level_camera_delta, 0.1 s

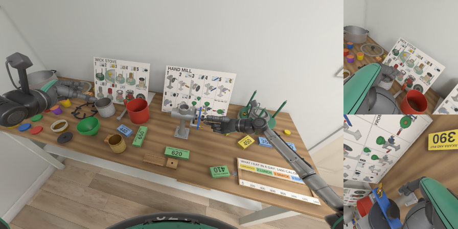R 180 490 444, -97 0 26, 13 86 49, 82, tips 15 0 125, 23 97 127, 6 98 125, -10 41 66, -21 39 60. L -303 282 386, 58 57 58, 71 1 -71, 96, tips 15 12 123, 21 -106 124, 4 -106 125, -13 -107 122, -28 -104 102. Base. Head 0 46. Camera 649, 0 72 70, 100 0 0

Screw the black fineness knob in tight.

R494499501514500496484t500510500i500495499m500488500l500499500 L500500500 B500500500
